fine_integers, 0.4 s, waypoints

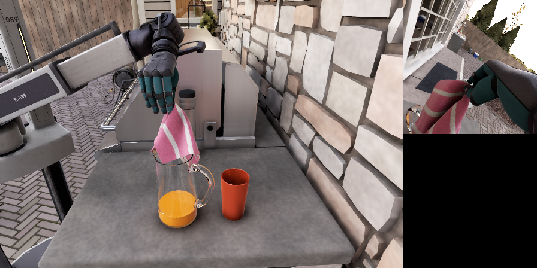R 678 258 355, 27 -22 -94, 53 -78 33, 0, tips 20 48 117, 23 58 122, 6 45 120, -13 48 120, -28 50 106. Camera 1094 -80 564, -60 65 -46, 74 68 -1
67794,25828,35518,27012,8488,2797,0,2035,4775,11684,2325,5837,12203,575,4524,12015,-1268,4782,11951,-2756,4989,10608

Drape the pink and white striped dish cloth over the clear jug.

67792,25849,35517,27102,8454,2801,0,2202,7485,9843,1841,2724,10695,481,3888,11619,-1267,4812,11948,-2723,5033,10572
